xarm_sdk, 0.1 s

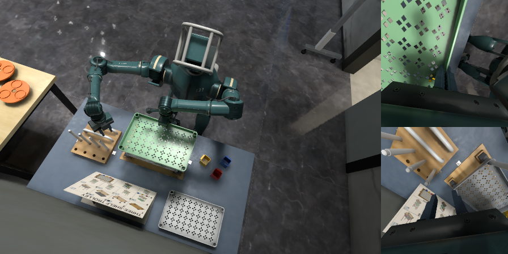R 467 -367 901, 14 8 -99, -82 56 -7, 36. L 339 -55 978, -1 1 -100, -100 0 1, 4. Base. Camera 763 111 1949, -42 -3 -91, -30 95 10
right.set_servo_cartesian([467.2, -366.6, 901.4, -175.8, 8.2, -123.7])
right.set_gripper_position(277)
left.set_servo_cartesian([338.5, -54.8, 978.3, 179.7, 0.4, -90.2])
left.set_gripper_position(27)
base.move(0.0, 0.0, 0.0)

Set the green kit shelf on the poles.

right.set_servo_cartesian([467.2, -366.5, 901.9, -175.7, 8.3, -123.6])
left.set_servo_cartesian([305.3, -86.6, 967.3, 179.9, 0.1, -90.4])
left.set_gripper_position(4)
